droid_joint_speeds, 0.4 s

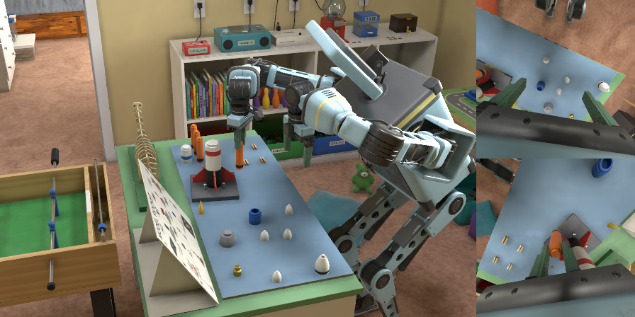R joints 137 43 -88 100 101 -99 110, 529 -218 195, 0 0 -100, 79 61 -1, 25. L joints 148 21 -87 100 -67 97 -99, 455 45 261, 0 0 -100, 0 100 0, 110. Torso joints 280. Base. Camera 1272 1357 1096, -37 -79 -48, -91 42 0

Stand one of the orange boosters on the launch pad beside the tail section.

[-0.05, -0.33, -0.11, -0.68, -0.10, 0.08, -0.37, 1.00, 0.01, 0.00, 0.01, 0.00, 0.01, 0.01, 0.00, 0.00, -0.004, 0.000, 0.000, 0.000]
